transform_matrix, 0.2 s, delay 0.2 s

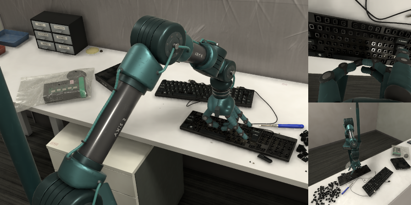R 600 272 53, 2 -2 -100, 74 -67 3, 11, tips 0 -18 129, 35 97 134, 12 14 131, -12 11 130, -35 94 136. Camera 41 -646 942, 26 77 -58, 93 -37 -8
matrix: 0.670 0.743 0.016 0.600 0.743 -0.669 -0.021 0.272 -0.005 0.026 -1.000 0.053; gripper: 0.011; thumb: 0.000 -0.018 0.129; index: 0.035 0.097 0.134; middle: 0.012 0.014 0.131; ring: -0.012 0.011 0.130; little: -0.035 0.094 0.136

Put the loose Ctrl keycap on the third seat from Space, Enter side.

matrix: 0.957 0.289 0.017 0.633 0.289 -0.957 -0.019 0.214 0.010 0.023 -1.000 0.041; gripper: 0.008; thumb: 0.000 -0.016 0.128; index: 0.035 0.099 0.133; middle: 0.012 0.010 0.130; little: -0.035 0.099 0.132
